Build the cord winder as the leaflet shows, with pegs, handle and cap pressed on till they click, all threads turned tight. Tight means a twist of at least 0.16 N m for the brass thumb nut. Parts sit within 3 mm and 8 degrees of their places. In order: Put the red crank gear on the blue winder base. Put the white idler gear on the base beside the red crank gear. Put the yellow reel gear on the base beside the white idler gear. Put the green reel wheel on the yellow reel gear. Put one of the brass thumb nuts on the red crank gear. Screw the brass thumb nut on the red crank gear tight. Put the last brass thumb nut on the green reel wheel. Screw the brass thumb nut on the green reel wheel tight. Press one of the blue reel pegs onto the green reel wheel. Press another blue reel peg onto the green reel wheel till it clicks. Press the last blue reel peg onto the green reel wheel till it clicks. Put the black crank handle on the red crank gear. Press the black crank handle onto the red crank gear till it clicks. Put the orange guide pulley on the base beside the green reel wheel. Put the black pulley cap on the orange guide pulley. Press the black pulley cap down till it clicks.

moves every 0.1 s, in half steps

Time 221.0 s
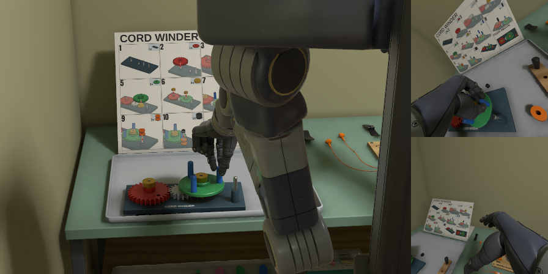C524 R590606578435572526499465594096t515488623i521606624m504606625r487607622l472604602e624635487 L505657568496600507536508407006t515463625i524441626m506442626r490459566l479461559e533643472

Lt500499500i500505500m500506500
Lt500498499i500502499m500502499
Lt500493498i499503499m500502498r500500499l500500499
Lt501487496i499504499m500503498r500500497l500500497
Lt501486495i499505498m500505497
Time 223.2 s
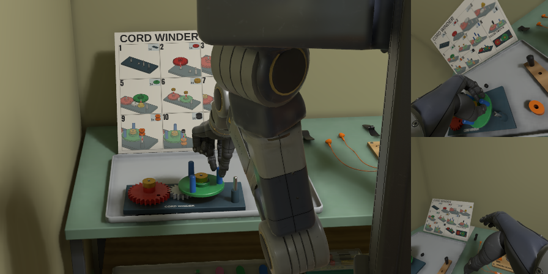C524 R590606578435572526499465594096t515488623i521606624m504606625r487607622l472604602e624635487 L505657567496600507529508405012t515467624i524439625m506440625r490460564l478460557e531643472

Lr500500502
hold
Ll500500501
hold
Ll500501501
L501494498l501501501
L501490498l501501501
L499488497
L499488497
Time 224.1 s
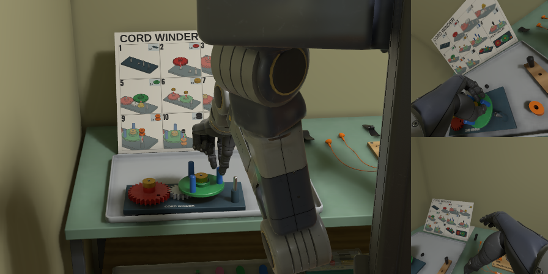C524 R590606578435572526499465594096t515488623i521606624m504606625r487607622l472604602e624635487 L506656567496600507529508405012t515467624i524439625m506440625r490460566l479461559e532643473

hold
hold
hold
Lt500502501i500498501
Lt500511502i499487503m500507494
Lt500526502i498471502m499518476
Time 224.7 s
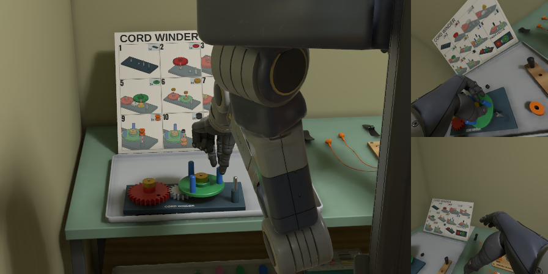C524 R590606578435572526499465594096t515488623i521606624m504606625r487607622l472604602e624635487 L505655567496600507529508405021t515473626i524431628m506444621r490460566l479461559e533643473

L501498498t500537499i495463498m500515461
Lt501534496i493469495m500507461
Li494483496m501501477
Li496494498m501501491
Lm501500495
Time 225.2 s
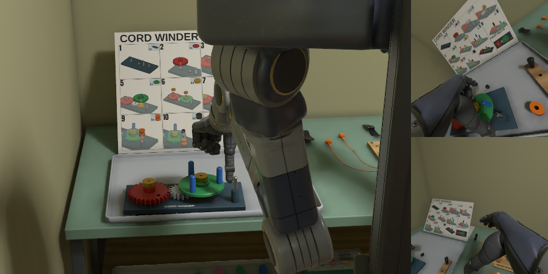C524 R590606578435572526499465594096t515488623i521606624m504606625r487607622l472604602e624635487 L506655567496600507529508405070t516512623i516394624m506458577r490460566l479461559e533643473

Lm500499497
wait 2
L503496499t500490502i500504501
L506494500t500481502i500511502
L515492506i500513501
L523492512501500498500t500487500i500513500
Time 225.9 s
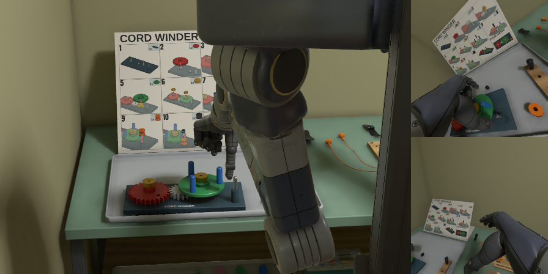C524 R590606578435572526499465594096t515488623i521606624m504606625r487607622l472604602e624635487 L507654568496600507529508405050t516496625i515405626m506456575r490460566l479461559e534642474

L528492516502498494500t500488500i500511500
L531494519502496490500t500487500i500512500
L536496522501494487500t500488500i500513500
L540496523502492484500t500490500i500512500
L543496527502492484500t499500500i500505500
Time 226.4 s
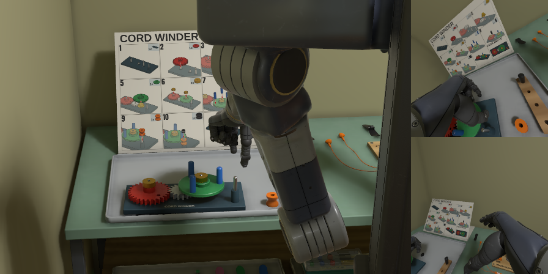C524 R590606578435572526499465594096t515488623i521606624m504606625r487607622l472604602e624635487 L517653574506599508534506406023t516479625i515425625m506456575r490460566l479461559e540640479

L545498527502492484500t500498499i500505499m500500499r500500499l500500499
L547500528504492484500t500499500i500503500m500500499r500500501l500500501e532484518
L547500528504492484500t500498500r499500500l500500501e531484515
L547500528504492484500t500494499i500506499m500500499r500500499l500500499
L545502527504490484500t500499500i500501500m500500501r500501500l500500499
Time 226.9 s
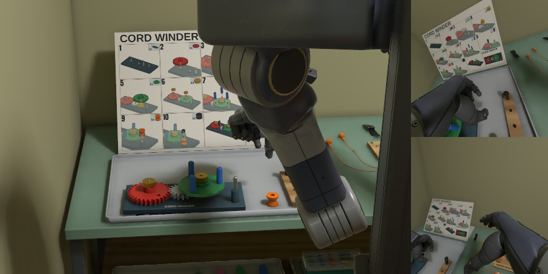C524 R590606578435572526499465594096t515488623i521606624m504606625r487607622l472604602e624635487 L530653583520597512542503409018t515476624i516430625m506457573r490460566l479461560e547636483

L540504523504490484500t500496499i500504499m501500500r500500499
L535506519504492484500t500501501i500500501m500500501r500500501l500500501
L530508517505494489500t500498500i500502500
L528510516502496494500t500502500i500498500
L522512514t500501500i500499500
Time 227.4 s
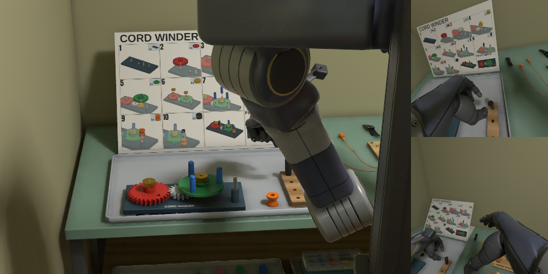C524 R590606578435572526499465594096t515488623i521606624m504606625r487607622l472604602e624635487 L539655588529594517548500412014t515474624i516432625m506457574r490460566l478461560e551634485

L520516510
L511514505i499500500
L504508502
L501504498
L499502497
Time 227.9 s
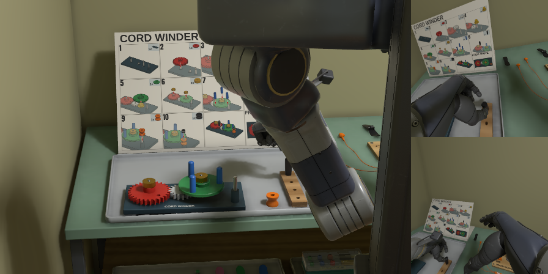C524 R590606578435572526499465594096t515488623i521606624m504606625r487607622l472604602e624635487 L543658591530594517548500412016t515475624i515431625m506457574r490460566l478461560e551634485

hold
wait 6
L501498498
L503500499
L504502500501502498500
L502506501
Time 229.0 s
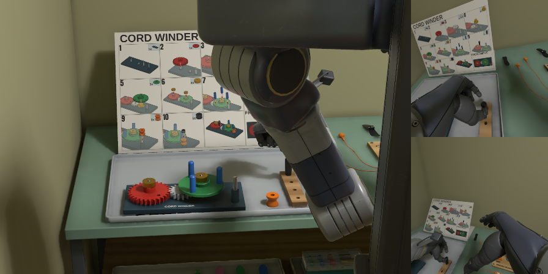C524 R590606578435572526499465594096t515488623i521606624m504606625r487607622l472604602e624635487 L543659591530594517548500412016t515475624i515431625m506457574r490460566l478461560e551634484

L498510499500500500500
L499510497
L499510497
L499510497
L499508497t500496500i500504500
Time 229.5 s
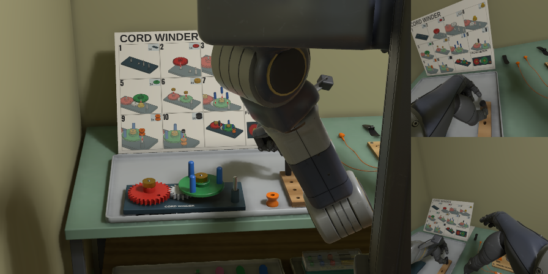C524 R590606578435572526499465594096t515488623i521606624m504606625r487607622l472604602e624635487 L543662591530594516548500412016t515475624i515431625m506457574r490460566l478461560e550635484

L501508498
L501510498t500499500i500501500
L499510497t500495499i500504499m500500499r500500499l501500499
L499506497t500499500i500501500m500500501r500500499l501500500
Lt500497500i500503500m500499500
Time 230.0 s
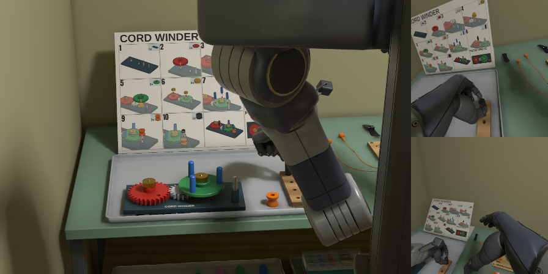C524 R590606578435572526499465594096t515488623i521606624m504606625r487607622l472604602e624635487 L543664591530594516548500412009t515470624i515435625m506457574r490460566l479461559e549635483

Lt500494499i501506499m500500498r500500498l500500498
Lt500499500i500502500m500499500r500500501l500500501
Lt500498501i500503501m500500501r500500501l500500501
Lt500499500i500501500m500500501l500500501
Lt501493498i501506498m500500498r500499498l500500498
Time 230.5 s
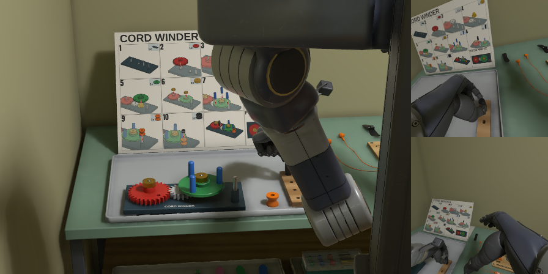C524 R590606578435572526499465594096t515488623i521606624m504606625r487607622l472604602e624635487 L543664591530594517548500412006t515468625i516438626m506456574r490460566l479461560e549635483

Lt501491497i501508497m500500497r500500497
Lm500500497r500500497l501500497
Lt500492498i501508498m500500497r500500497
Lm500500497r500500497l501499497
Lm500500497r500500497
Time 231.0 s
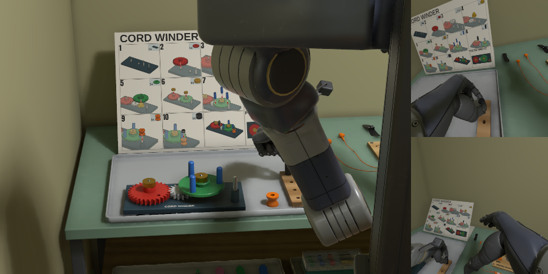C524 R590606578435572526499465594096t515488623i521606624m504606625r487607622l472604602e624635487 L543664591530594516548500412004t515467624i516439625m506456569r490460562l479460556e549635483

L501496498m500500497r500500497l500500498
L501486498m500500497r500500497l500500498
L497470497
L482448490m500500497r500499498l500499498
L464434483e512490518
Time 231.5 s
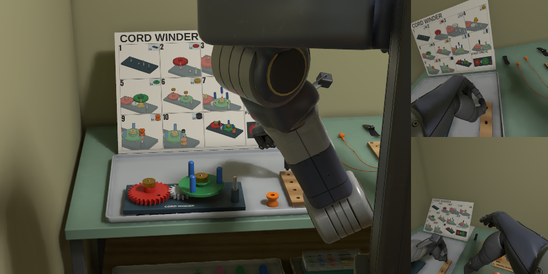C524 R590606578435572526499465594096t515488623i521606624m504606625r487607622l472604602e624635487 L542658590530594517548500412004t515467624i516439625m507456565r491460558l479460553e550635484

L438442472e503494514
L418458464m500499498r499499499l500499499
L410472461
L407482459
L405490458r500498499
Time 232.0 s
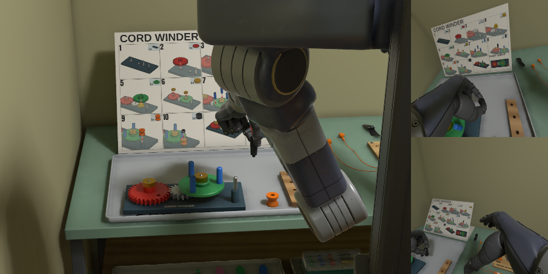C524 R590606578435572526499465594096t515488623i521606624m504606625r487607622l472604602e624635487 L521647581530594517548500412004t515466624i516439625m507455562r490458556l478458551e546636487

L406496456
L407498457502498501500
L407500457
L406506456e476500522
L407510459
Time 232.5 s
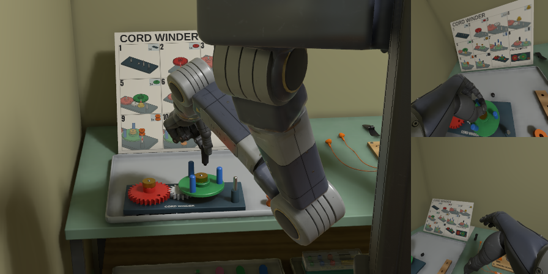C524 R590606578435572526499465594096t515488623i521606624m504606625r487607622l472604602e624635487 L495648570530594518548501413004t515466624i516439625m507455562r490457556l478458551e538638490

L416514463
L426518465
L439526470
L449534477
L468532484
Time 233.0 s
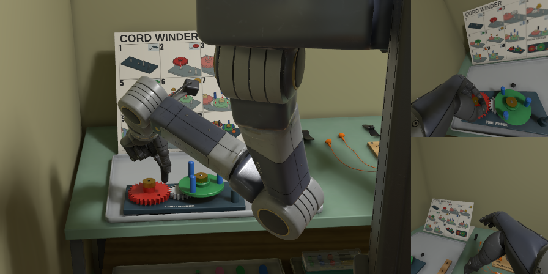C524 R590606578435572526499465594096t515488623i521606624m504606625r487607622l472604602e624635487 L475654562530594517548501412004t515466624i516439625m507455562r490457556l478458551e531638493

L486526492
L495516496
L501506498
hold
hold
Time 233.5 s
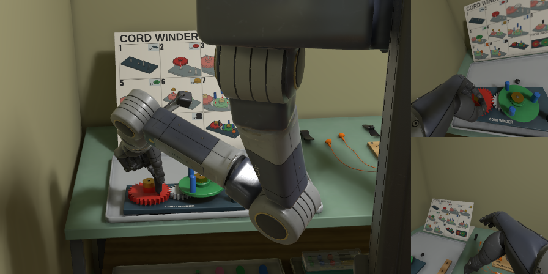C524 R590606578435572526499465594096t515488623i521606624m504606625r487607622l472604602e624635487 L473658561530594518549501413004t515466624i516439625m507455562r490457556l478458551e530639492

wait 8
L503498497
hold
hold
hold
hold
L499500497
L499502497
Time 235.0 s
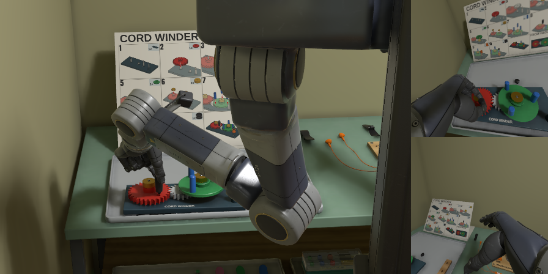C524 R590606578435572526499465594096t515488623i521606624m504606625r487607622l472604602e624635487 L474658561530594517549501413004t515466624i516439625m507455562r490457556l478458551e530639491

L501506498
L501508498
L501508498
L501506498
hold
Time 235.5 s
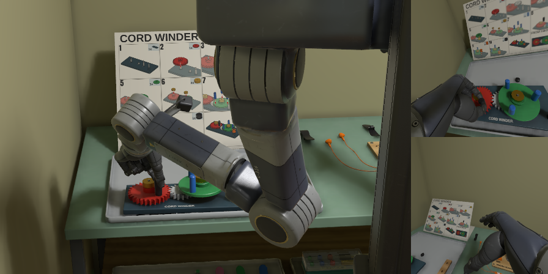C524 R590606578435572526499465594096t515488623i521606624m504606625r487607622l472604602e624635487 L473660561530594517549501413004t515466624i516439625m507455562r490457556l478458551e530640490

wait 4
Lt500496499i500504499
Lt500499500i500501500
Lt500502500i500499500
Lt500503500i500497500
Lt500503500i500497500
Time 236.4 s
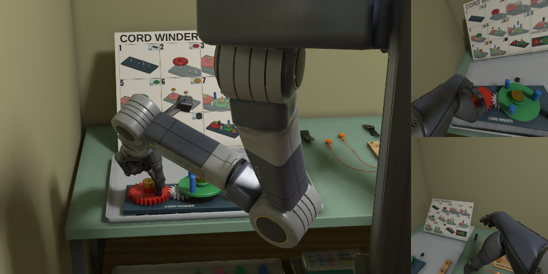C524 R590606578435572526499465594096t515488623i521606624m504606625r487607622l472604602e624635487 L473660561530594518549501413007t515469624i515438625m507455562r490457556l478458551e530640490

hold
Lt500502500i500498500m500500502r500501502l500501501
Lt500502500m500502507r500502506l501502505
Lm500501505r500502504l500501504
Lm500501507r500503504l500501503
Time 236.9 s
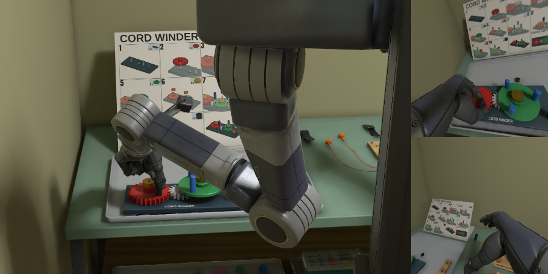C524 R590606578435572526499465594096t515488623i521606624m504606625r487607622l472604602e624635487 L473661561530594517549501413011t515472624i516434625m507456568r490459561l478460555e530640490

L501494498m500500505r500502504l500500502
L501484498t500501500i499500500m499500505
L501478498l500500502e503492519
L501476498m500500502r500499502e505492519
L501480498498500506500t500496500i500505500r500499502l501501503
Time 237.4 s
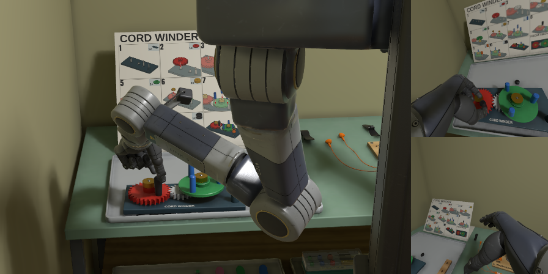C524 R590606578435572526499465594096t515488623i521606624m504606625r487607622l472604602e624635487 L473656561529594517549501413012t515473624i515434625m506457574r490460565l478460558e531638493

L503484499492500514500
L506490500486500522500t500496500i501505500
L508494501485500526500t500497500i501505500
L506496500484500528500t500497500i501505500
L506498502484500528500t500497500i500505500
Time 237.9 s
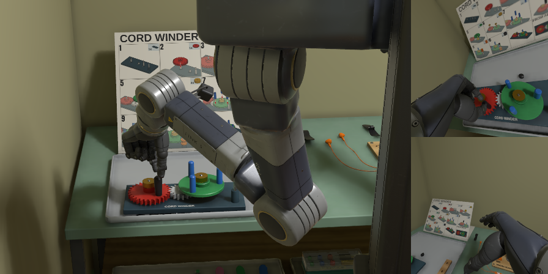C524 R590606578435572526499465594096t515488623i521606624m504606625r487607622l472604602e624635487 L474655561508600505548500413002t515467624i516442626m507457574r490460566l479461560e532639491

L504500502486500522500t500496500i500505500
L503502499i500505500
L501508498t500496500i501505499
L500514496t500496500
L502514496t500496500i500502500
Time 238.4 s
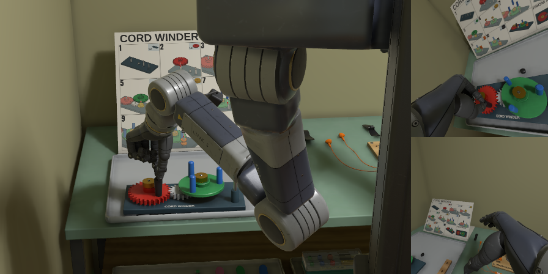C524 R590606578435572526499465594096t515488623i521606624m504606625r487607622l472604602e624635487 L474656561500600501549500413000t515462624i517450625m507457574r490460566l479461560e532640488

L502514494t500496500i500499501
L502520494
L502526494t500495498i500502499m500500499r500500499l500500499
L500532494t501493497i501505498m500500497r500500497l500500498
L499538493l500500497
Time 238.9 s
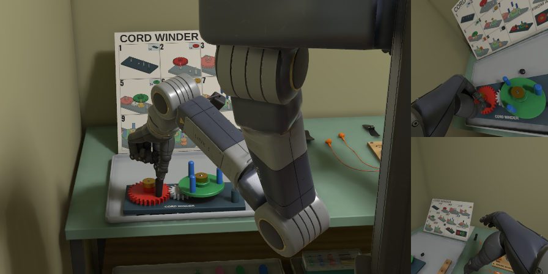C524 R590606577435571526499465594096t515488623i521606624m504606625r487607622l472604602e624635486 L475657561499600503549503413000t515461624i517450625m507457572r490460564l479461558e532641485

L499540493m500500497r500500497
Lm500500497r500500497l501500497
L499534491m500500497l501499498
L499524493m500500497r500499498l500499498
L498514495
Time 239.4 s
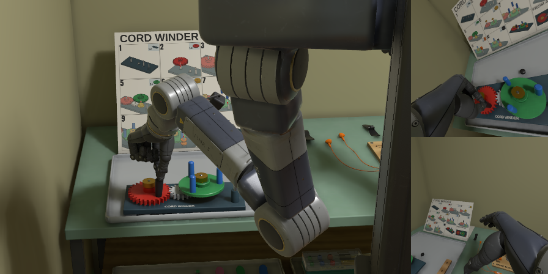C524 R590606577435571526499465594096t515488623i521606624m504606625r487607622l472604602e624635487 L474657561499600503549503413000t515461624i517450625m507456568r490460561l479460555e532641485

L497504497r499499498l500499499
L499494497
L499486497m500499499
L501484498t501493498i501506498
Lt501492497i501507497m500499499r500499499l500500499
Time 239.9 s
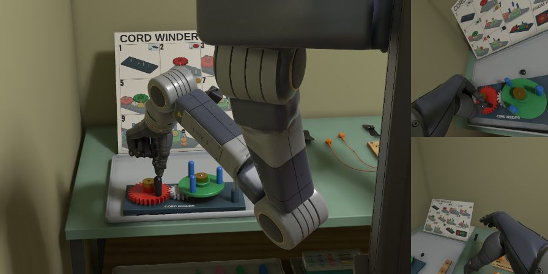C524 R590606578435572526499465594096t515488623i521606624m504606625r487607622l472604602e624635487 L474655561500600500548500413000t515460624i517450625m507456566r490459559l479459554e532640489

L501496498t501490497i501508497m500500498r500499498l500500498
Lm500500497r500499498l500499498
Lt501491497i501508497r500499498
L501500498500508500500t501493498i501506498m500500499r500500499e504498506
L501500498500524500500t501502499i500497499m500501504r500502502l500500501
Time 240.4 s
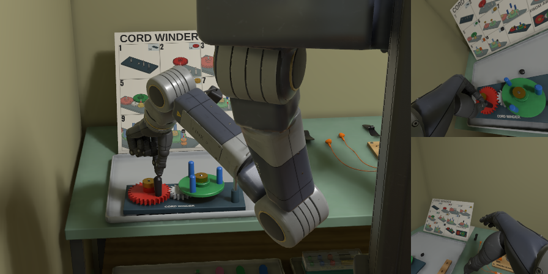C524 R590606578435572526499465594096t515488623i521606624m504606625r487607622l472604602e624635487 L474655561500600500544500410000t515460624i517449625m507456564r490458557l478458552e533639490

L501500498502534501500t500512500i499486500m500502508r500502507l501502505
L500500500502536501500t500515500i498482500m500501508r500501505l501502507
L501500498500536500500m500500503r500500503
L501500498500536500500m500500502r500500502l500501503
L501500498500536500500m500500502r500500502
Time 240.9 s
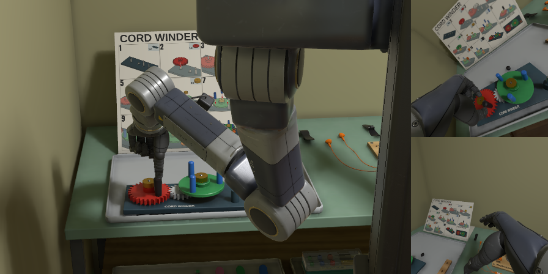C524 R590606578435572526499465594096t515488623i521606624m504606625r487607622l472604602e624635487 L474655561500600500512500401015t515475624i515431625m507457572r490460564l478461559e529639494

L501500498500536500500r500500502
L501504498500528500500m500499502r500500502
L499512497500514500500
L501518498
L501518498t500495499i500505499m500500499r500500499l501500499
